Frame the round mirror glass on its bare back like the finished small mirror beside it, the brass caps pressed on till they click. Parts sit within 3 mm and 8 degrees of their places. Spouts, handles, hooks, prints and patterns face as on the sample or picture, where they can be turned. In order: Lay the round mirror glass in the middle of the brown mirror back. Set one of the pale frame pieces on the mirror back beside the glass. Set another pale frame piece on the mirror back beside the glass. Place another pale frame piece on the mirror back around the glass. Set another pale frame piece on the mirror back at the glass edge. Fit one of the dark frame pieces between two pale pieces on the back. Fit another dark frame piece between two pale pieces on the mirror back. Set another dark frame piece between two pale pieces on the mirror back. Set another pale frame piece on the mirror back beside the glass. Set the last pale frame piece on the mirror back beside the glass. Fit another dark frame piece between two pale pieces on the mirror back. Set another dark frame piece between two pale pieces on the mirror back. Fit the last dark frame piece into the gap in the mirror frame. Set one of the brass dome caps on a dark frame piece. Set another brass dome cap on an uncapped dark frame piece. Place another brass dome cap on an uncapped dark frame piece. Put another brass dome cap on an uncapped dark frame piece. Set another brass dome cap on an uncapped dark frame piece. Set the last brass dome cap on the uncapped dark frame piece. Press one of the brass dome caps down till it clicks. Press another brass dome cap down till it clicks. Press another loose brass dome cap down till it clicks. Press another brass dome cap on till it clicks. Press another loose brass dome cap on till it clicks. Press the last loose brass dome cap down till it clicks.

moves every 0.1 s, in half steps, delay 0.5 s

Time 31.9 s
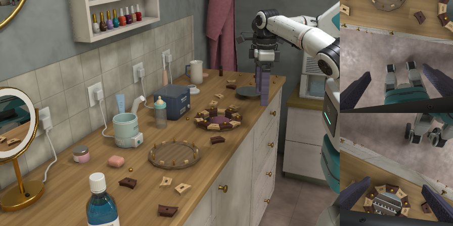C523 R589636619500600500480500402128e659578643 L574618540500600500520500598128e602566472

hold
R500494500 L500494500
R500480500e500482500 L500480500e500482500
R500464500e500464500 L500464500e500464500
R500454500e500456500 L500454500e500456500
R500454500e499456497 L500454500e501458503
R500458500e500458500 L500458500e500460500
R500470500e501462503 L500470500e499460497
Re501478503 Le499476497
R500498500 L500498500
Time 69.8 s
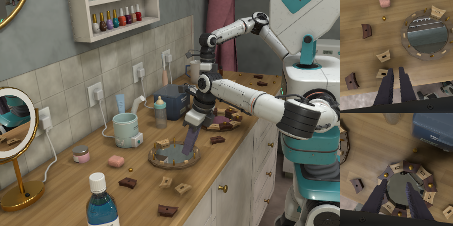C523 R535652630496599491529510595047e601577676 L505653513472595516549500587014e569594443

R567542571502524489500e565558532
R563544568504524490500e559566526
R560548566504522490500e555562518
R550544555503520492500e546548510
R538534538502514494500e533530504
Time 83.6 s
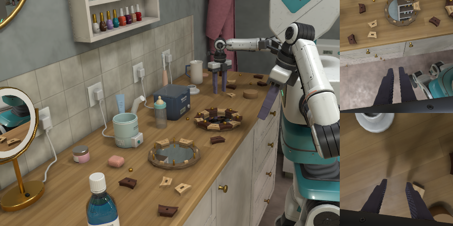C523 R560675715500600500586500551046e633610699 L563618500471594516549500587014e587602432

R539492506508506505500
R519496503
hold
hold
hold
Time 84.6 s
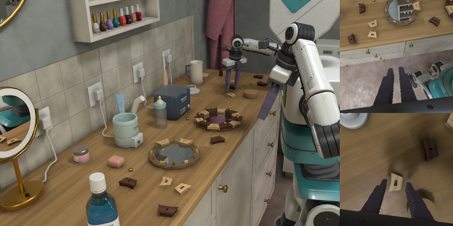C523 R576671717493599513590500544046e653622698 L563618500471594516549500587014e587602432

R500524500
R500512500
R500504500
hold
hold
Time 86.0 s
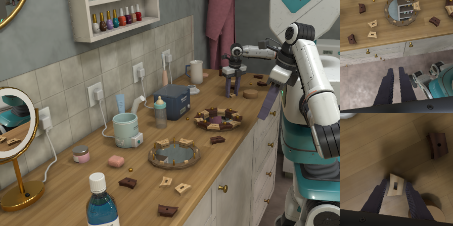C523 R577682717494599512589499545039e654623697 L563618500471594516549500587014e587602432

R500500500500500500492
hold
hold
hold
hold
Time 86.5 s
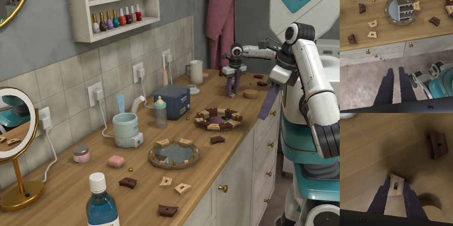C523 R577682717495599512589499545032e654623697 L563618500471594516549500587014e587602432

R498488499
R498468496
R495452485501496503500
R489448465501488506500
R483452442499478509500
R475456420499470513500
R472458406499468516500
R470458401499468516500e496502500
R468460401498466515500e489498502
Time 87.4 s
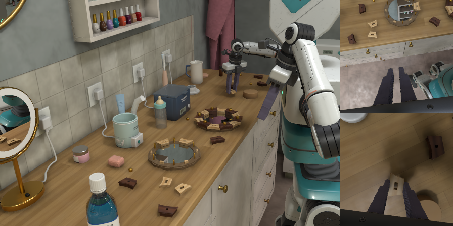C523 R576674714492599513588501547032e654622697 L563618500471594516549500587014e587602432

R468462401498466515500 L500500500
R465466398499466516500
R464472397499466516500
R464478404500466512500
R468486416501466506500
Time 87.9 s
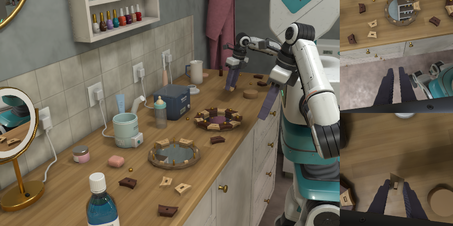C523 R569662691476597509571511570032e654623697 L563618500471594516549500587014e587602432

R472492428503466499500
R476496437505464496500e453450499
R477498443506464494500
R475498442505464496500
R475504439506464494500
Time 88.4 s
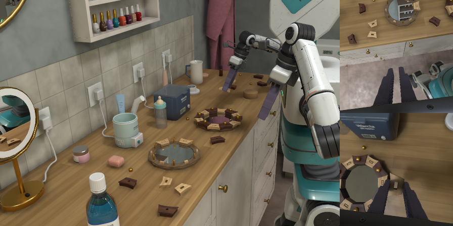C523 R559654662463593499540517590032e645615699 L563618500471594516549500587014e587602432

R473506438508464495500
R474506436508464495500
R473506438506464494500
R471508437506464494500
R470508436507464497500e432468466
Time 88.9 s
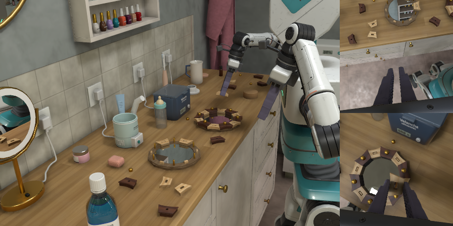C523 R552654646470595493508510599032e630602697 L563618500471594516549500587014e587602432

R471508437507464497500e434470463
R473506438506464494500e433476460
R472508440506464494500
R472508440508466495500
R474508441508466495500
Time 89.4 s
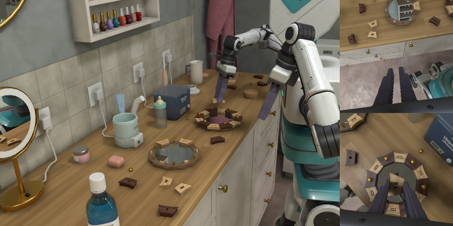C523 R545655630477597491478504597032e614594692 L563618500471594516549500587014e587602432

R476508445506464494500
R477506447505464496500
R478506448507464497500
R475508442505464496500
R469510426501464498500e449504435
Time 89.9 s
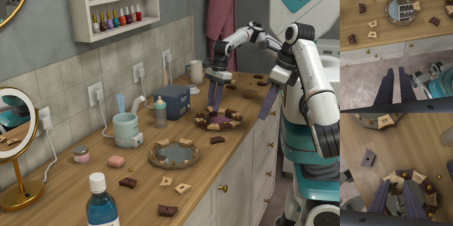C523 R538657613485599492447499585032e595588680 L563618500471594516549500587014e587602432

R465512414498464499500
R463512413497464501500
R466512415496464502500
R469512419496462502500
R471512422497462501500
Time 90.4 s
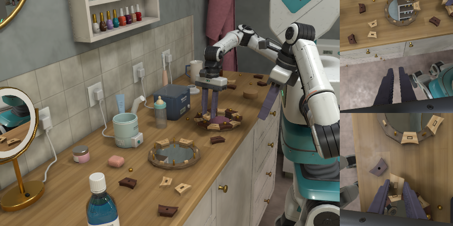C523 R531660597493599493421498561032e580588665 L563618500471594516549500587014e587602432

R471512422496464500500
R472514428496466502500
R477516438496468502500
R485524457497476501500
R490534475
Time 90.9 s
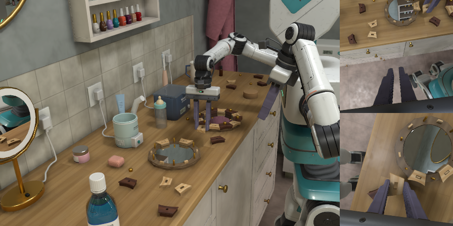C523 R522663574496599489405500530032e567593645 L563618500471594516549500587014e587602432

R495532490
hold
R500502500
hold
hold
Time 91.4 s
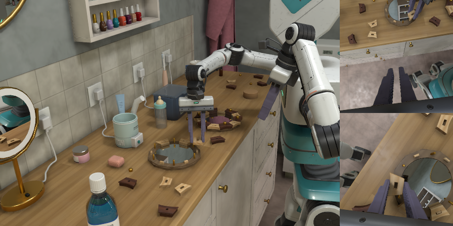C523 R516668558500599486400501503032e561600628 L563618500471594516549500587014e587602432

R500510500
R499518502
R499520502
R500518500
R500518500
R500516500
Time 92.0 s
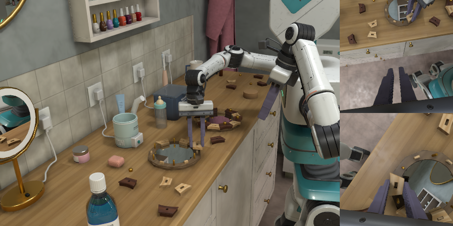C523 R516671557500599486400500503032e561602627 L563618500471594516549500587014e587602432

R500510500
hold
hold
hold
R500500500500500500536
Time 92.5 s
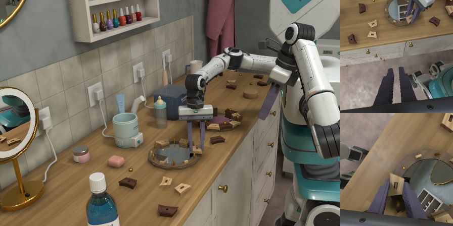C523 R516677557500599486400500503032e560605627 L563618500471594516549500587014e587602432

hold
hold
hold
hold
hold
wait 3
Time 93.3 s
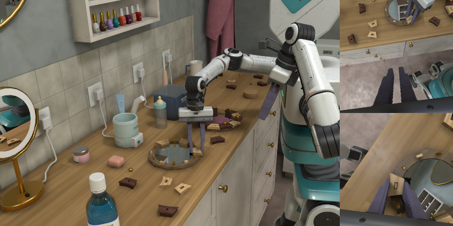C523 R516678557500599486400500503040e560605627 L563618500471594516549500587014e587602432

hold
R500488500
R500466500
R503454514502506501500
R509458539502516501500e513462536
R514466561501526498500
R517474577501534498500
R520480584502536497500
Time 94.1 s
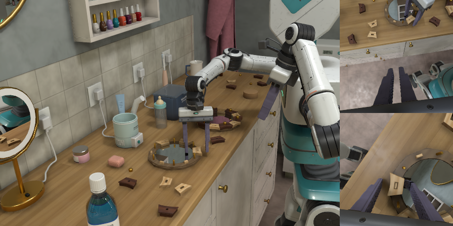C523 R516676557500599486400500503068e560604627 L563618500471594516549500587014e587602432

R521478587502536497500
R521478587502538497500
R521480587502538497500
R521480587504536498500
R521480587504536498500
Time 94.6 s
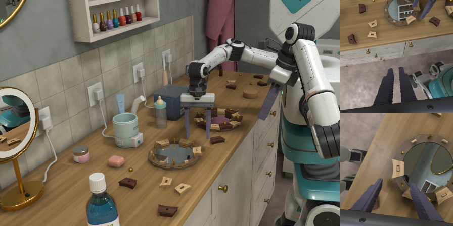C523 R519667569497599487402500521068e564596638 L563618500471594516549500587014e587602432

R521480587502536497500e545480552
R524480586503538495500
R527482588503538495500
R530486590504536498500
R533488590503536499500
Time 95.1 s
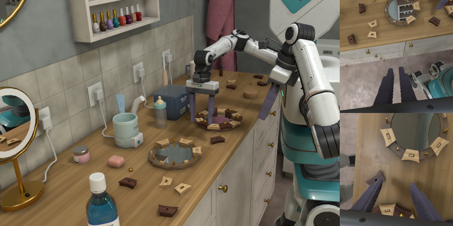C523 R525660595495599491418501557068e576590662 L563618500471594516549500587014e587602432

R534490585502536501500
R534494581501534506500
R533498575501532513500
R534498574499532516500e587516550
R537500573498534518500
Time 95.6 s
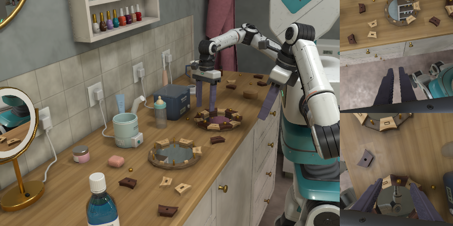C523 R531656617495600494440501580068e588588674 L563618500471594516549500587014e587602432

R539504572500534519500
R543506574501532517500
R543506577499532516500
R546506577499532516500
R548506578499532516500
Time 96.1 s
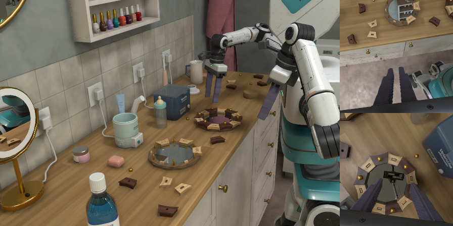C523 R540654639484599497469498595068e609591689 L563618500471594516549500587014e587602432

R545506578501532517500
R545508578501532517500
R547506579499534516500
R548506578498534518500e581588473
R550506579499532516500e569586466
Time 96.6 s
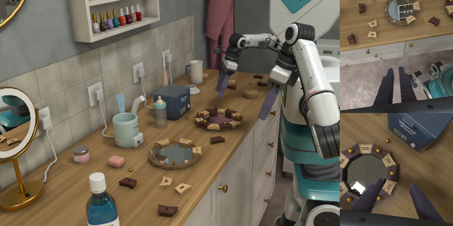C523 R552656659467594503500497600068e635606698 L563618500471594516549500587014e587602432

R545506578499532516500
R541506578501534517500
R538508578501534517500e548556457
R533506578500532519500e537552457
R530506580499532513500e526536469
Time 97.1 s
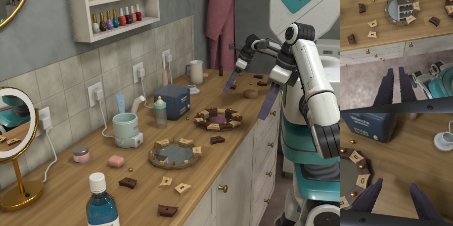C523 R565657681454588514531501595068e660629695 L563618500471594516549500587014e587602432

R531508586500532507500e516516482
R530512595499530502500e509502494
R526514604499530497500e495488508
R521514608500530493500e484476521
R516516609499530490500e477468528
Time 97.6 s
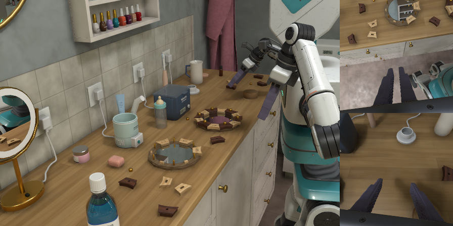C523 R576659703446579529558510581068e675647683 L563618500471594516549500587014e587602432

R511516609498530492500e470462533
R509514610498530492500e464460534
R508514611499530490500e456452536
R506514610499530490500e453448534
R505514608500530493500e446446532
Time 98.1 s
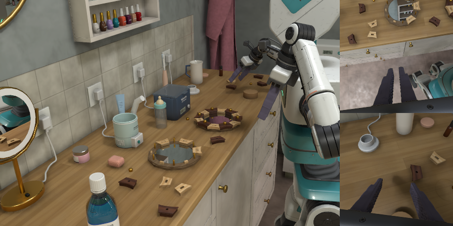C523 R583663732458580543580511559068e674645685 L563618500471594516549500587014e587602432

R506514603500530493500
R505512589500526493500
R503508566500518496500
R500502540501510498500
R498500518
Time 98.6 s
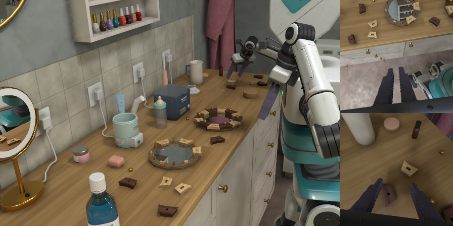C523 R586667760476584549593505536068e664635693 L563618500471594516549500587014e587602432

R498500503
hold
hold
hold
R498514499
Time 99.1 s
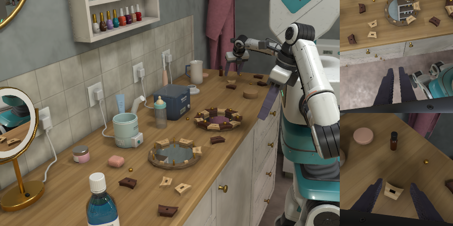C523 R587670780491585552599500517068e651621698 L563618500471594516549500587014e587602432

R497528498501500498500
R499538497
R498540499
R500534500
R500522500
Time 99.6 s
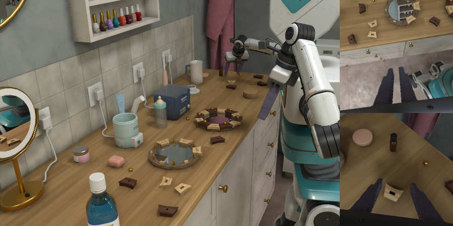C523 R587670781491585552599500517068e651621698 L563618500471594516549500587014e587602432

R500512500
hold
hold
hold
R500498500500500500492
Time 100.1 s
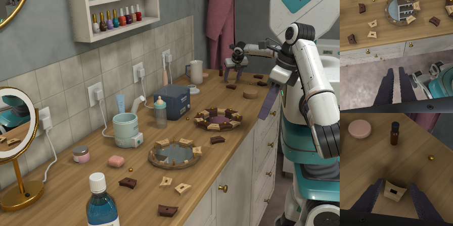C523 R587679781492585553599499517068e651621698 L563618500471594516549500587014e587602432

hold
hold
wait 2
R500500500500500500492
hold
R500500500500500500492
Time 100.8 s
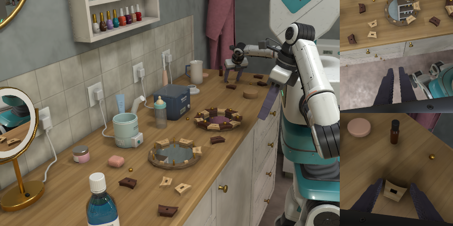C523 R587680781492585553599499517068e651621698 L563618500471594516549500587014e587602432

hold
R500500500500500500492
hold
hold
hold
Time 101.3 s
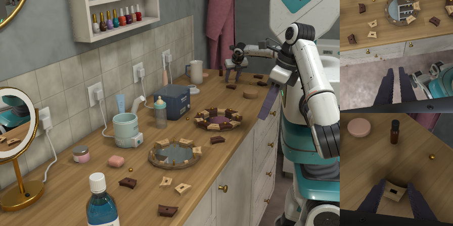C523 R587680781492585553599499517054e651621698 L563618500471594516549500587014e587602432

hold
R499488497
R499468494
R490456482498496503500
R479458463496490510500
R468468439495482516500
R457478418493476522500
R448482406491474525500
R446484402491472525500
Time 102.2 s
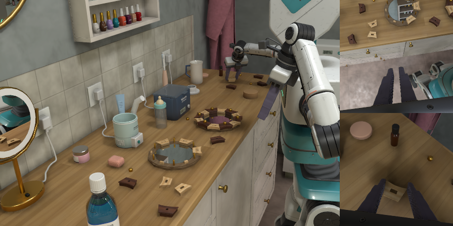C523 R586676780491585552599500517054e651622698 L563618500471594516549500587014e587602432

R447484400491472525500
R447484397491472525500e528534482
R446484395489474524500e520534484
R444486394491474522500e516528486
R446488395494476517500e510516492
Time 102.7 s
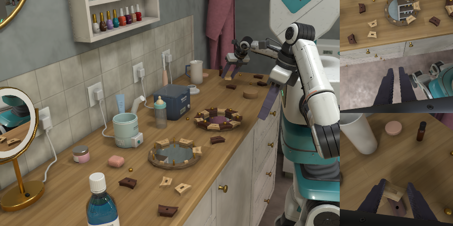C523 R574668757463583542590521537054e663630694 L563618500471595516549500587014e587602432

R448488396496478514500e505508496
R451490398500480504500e491492506
R453492399505480496500e475474517
R453494399509482489500e462458526
R453494402507484488500e451448528
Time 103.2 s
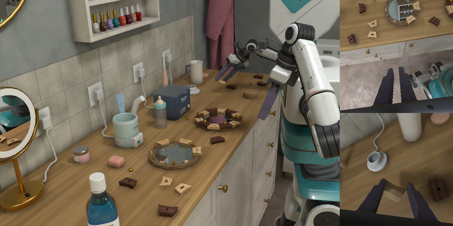C523 R561664731440576527575540554054e668637690 L563618500471594516549500587014e587602432

R453496402506486490500e441444526
R453496402508486491500e433440524
R453494402508486491500
R453494402506486490500
R453496402505486492500
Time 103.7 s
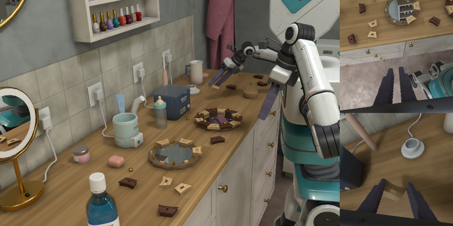C523 R547661701438576518564535569054e661630695 L563618500471594516549500587014e587602432

R453496402507486493500
R453494402507486493500e395422479
R453494402508488491500e392428469
R453494402508488491500e392438458
R453496402506486490500e396446448
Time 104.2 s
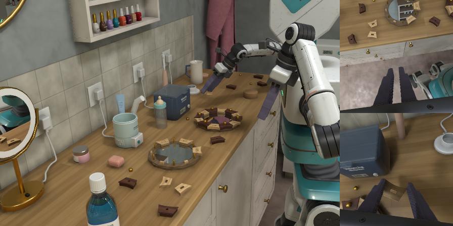C523 R535660676443580517558525578054e643614699 L563618500471594516549500587014e587602432

R453494402507486493500e403452441
R453494402507486493500e407464434
R453494402507486493500e414470427
R453494402505486492500e418476420
R453494402507486493500e425482417
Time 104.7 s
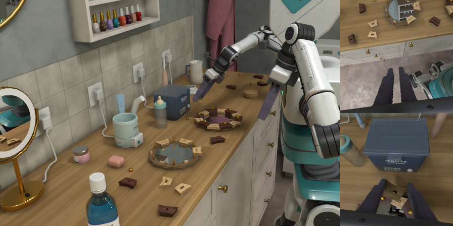C523 R523659649448584517550514585054e614595692 L563618500471594516549500587014e587602432

R453494402508486491500e431490411
R453494402508486491500e436496407
R453494402507486493500
R453496402507486493500
R454496405508486491500
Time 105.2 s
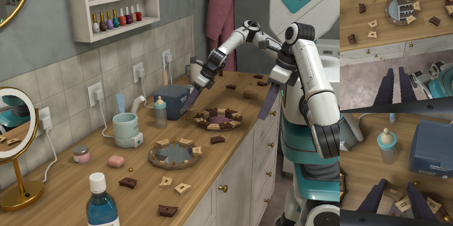C523 R510657622453587517540504592054e589585672 L563618500471594516549500587014e587602432

R448498406506482494500
R443504407504476498500
R435512412498472503500
R430520420494468510500
R431524430490466512500
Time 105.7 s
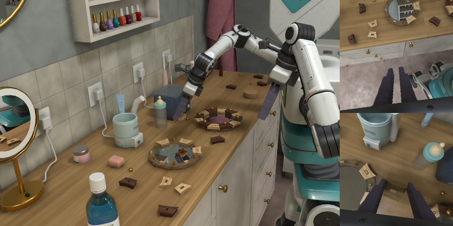C523 R497656595459590518527493596054e571585646 L563618500471594516549500587014e587602432

R433524438489464514500
R437524446490466512500
R445526456490468512500
R461532468494478510500
R476538485497490505500
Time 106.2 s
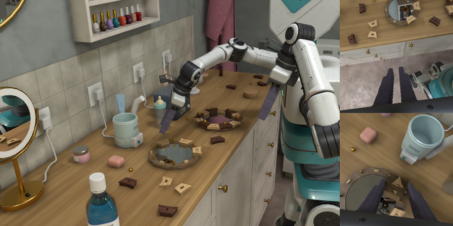C523 R480660569455589505500494600054e562597620 L563618500471594516549500587014e587602432

R489532495
R496514500499500502500
hold
hold
hold
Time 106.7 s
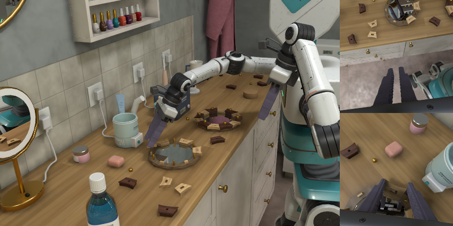C523 R468669558449585488477500597054e560608615 L563618500471594516549500587014e587602432

R499510502
R496520502
R497522501
R500516500
R502516501
R499518502
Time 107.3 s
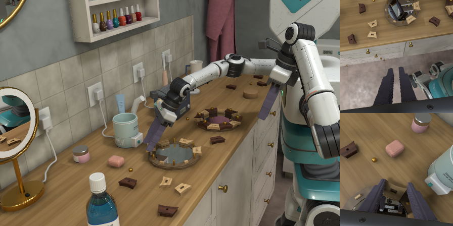C523 R467670558448585488477500597054e560609615 L563618500471594516549500587014e587602432

R500512500
hold
hold
R500504500500500500510
R500504500500500500508
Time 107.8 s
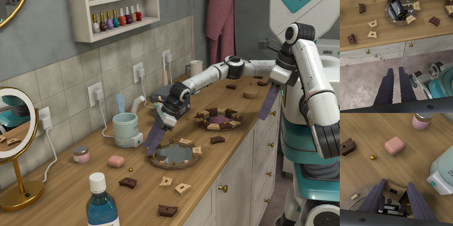C523 R467676558448585488477500597054e559612615 L563618500471594516549500587014e587602432

hold
hold
hold
hold
R500488500
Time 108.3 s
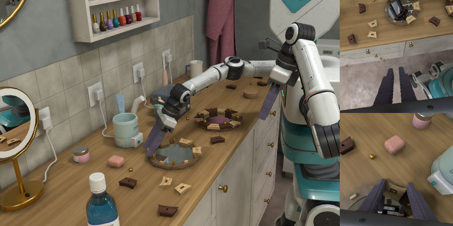C523 R467677559448585488477500597064e559612615 L563618500471594516549500587014e587602432

R500466500
R508448517499504497500
R528444546499512494500
R540444571497518493500
R547448582496520491500
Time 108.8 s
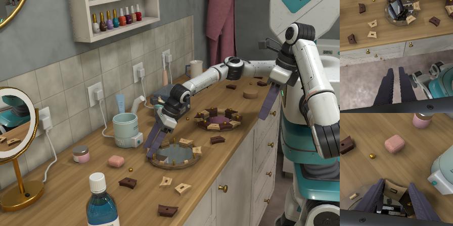C523 R467676559448585488477500597062e559612615 L563618500471594516549500587014e587602432

R551452587498520489500e525448580
R553456588498520489500e529454578
R554456591496522488500e533460575
R554456591496522488500
R554460591498520489500
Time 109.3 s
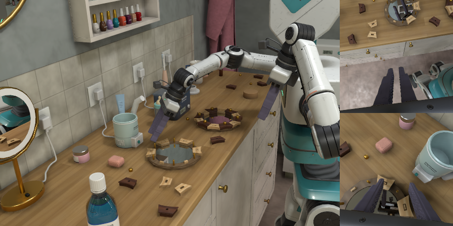C523 R475661572451587492488503599062e562600630 L563618500471594516549500587014e587602432

R555464592498520489500
R556470595498520489500
R556476595496518488500
R558482596496516488500
R560488595495514485500
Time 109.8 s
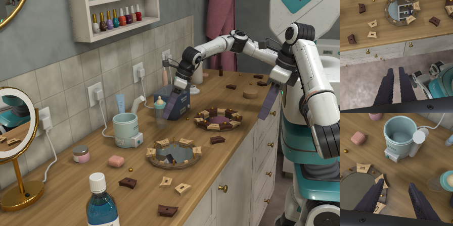C523 R487650594457590497506506600062e569590647 L563618500471594516549500587014e587602432

R560492595494514484500e552500556
R558496596494514484500
R558500596495512485500
R560502595497512486500
R560502595497512486500
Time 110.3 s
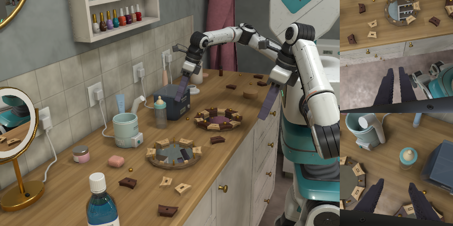C523 R503643620466594500523508597062e582586666 L563618500471594516549500587014e587602432

R559502594495512485500
R558502596495512485500
R558500596497512486500e549512527
R559500594497512486500
R559500594497512486500
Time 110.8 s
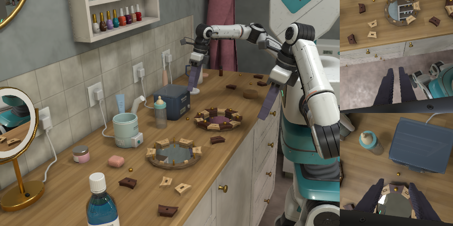C523 R521643648479598498537510592062e600590684 L563618500471594516549500587014e587602432

R559504594495512485500
R559504594495512485500
R560508592495514485500
R558512591495514485500
R557518593497512486500e523510508
